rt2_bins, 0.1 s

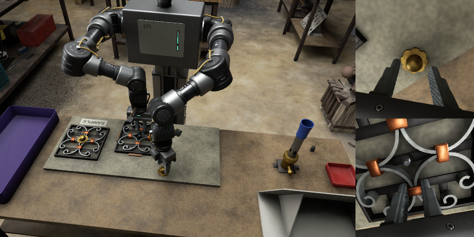R 405 -46 902, 0 0 -100, 6 -100 0, 20. L 609 101 919, 0 0 -100, 72 69 0, 44. Base. Camera 1251 243 1798, -72 -10 -68, -16 99 2

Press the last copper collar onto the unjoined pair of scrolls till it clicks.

0 128 128 128 128 128 128 185 128 128 123 128 128 128 166 128 128 128
